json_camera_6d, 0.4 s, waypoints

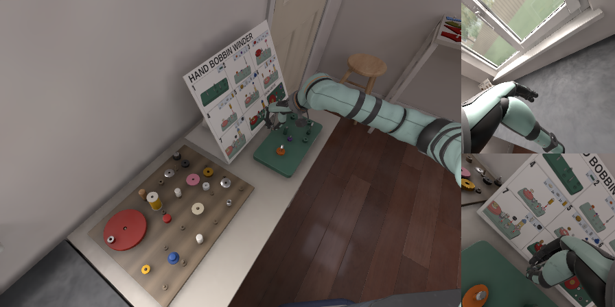R 137 -90 751, -3 61 79, -80 -50 35, 8, tips 13 29 104, 20 49 106, 5 49 105. L -120 418 47, -3 61 79, 100 -5 7, 81, tips 13 10 103, 18 -89 104, 3 -90 105. Base. Camera 612, 3 -61 -79
{"right": {"position": [0.137, -0.090, 0.751], "rotation": [-0.604, 0.620, -0.501, -0.796, -0.496, 0.346], "gripper": 0.008, "thumb": [0.013, 0.029, 0.104], "index": [0.020, 0.049, 0.106], "middle": [0.005, 0.049, 0.105]}, "left": {"position": [-0.120, 0.418, 0.047], "rotation": [-0.079, -0.793, 0.604, 0.997, -0.047, 0.068], "gripper": 0.081, "thumb": [0.013, 0.010, 0.103], "index": [0.018, -0.089, 0.104], "middle": [0.003, -0.090, 0.105]}, "base": [0.000, 0.000, 0.000]}

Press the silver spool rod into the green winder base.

{"right": {"position": [0.206, -0.139, 0.796], "rotation": [-0.730, 0.529, -0.433, -0.683, -0.591, 0.429], "gripper": 0.000, "thumb": [0.015, 0.045, 0.098], "index": [0.018, 0.040, 0.102], "middle": [0.005, 0.042, 0.102]}, "left": {"position": [-0.120, 0.418, 0.047], "rotation": [-0.079, -0.793, 0.604, 0.997, -0.047, 0.068], "gripper": 0.081, "thumb": [0.013, 0.010, 0.103], "index": [0.018, -0.089, 0.104], "middle": [0.003, -0.090, 0.105]}, "base": [0.000, 0.000, 0.000]}
